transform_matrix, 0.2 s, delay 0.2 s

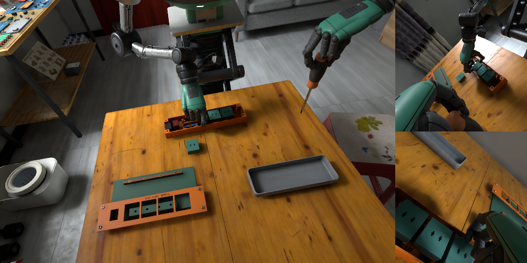R 357 -86 707, 0 0 -100, 100 5 0, 24, tips 16 19 106, 16 74 107, 6 44 69, -10 40 61, -21 39 55. L 440 225 928, 4 -4 -100, 12 99 -3, 24, tips 14 -27 124, 23 -65 125, 6 -67 126, -10 -43 56, -21 -38 54. Base. Camera 856 -111 1237, -64 1 -77, 13 99 -10
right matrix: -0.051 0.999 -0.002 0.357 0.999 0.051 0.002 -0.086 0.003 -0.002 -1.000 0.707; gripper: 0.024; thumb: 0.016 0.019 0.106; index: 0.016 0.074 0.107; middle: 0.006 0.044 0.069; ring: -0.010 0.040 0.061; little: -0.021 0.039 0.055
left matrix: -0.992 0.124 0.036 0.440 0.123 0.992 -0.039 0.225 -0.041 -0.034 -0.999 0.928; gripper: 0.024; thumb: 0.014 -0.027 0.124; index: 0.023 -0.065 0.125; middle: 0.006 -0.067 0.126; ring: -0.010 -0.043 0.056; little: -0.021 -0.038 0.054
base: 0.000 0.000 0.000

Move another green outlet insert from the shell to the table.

right matrix: -0.051 0.999 0.001 0.367 0.999 0.051 0.002 -0.085 0.002 0.001 -1.000 0.732; gripper: 0.010; thumb: 0.017 0.027 0.105; index: 0.017 0.067 0.105; middle: 0.006 0.044 0.065; ring: -0.010 0.040 0.058; little: -0.021 0.040 0.053
left matrix: -0.992 0.124 0.036 0.440 0.123 0.992 -0.039 0.224 -0.041 -0.034 -0.999 0.929; gripper: 0.009; thumb: 0.017 -0.054 0.115; index: 0.022 -0.054 0.121; middle: 0.006 -0.052 0.120; ring: -0.011 -0.043 0.055; little: -0.020 -0.038 0.054
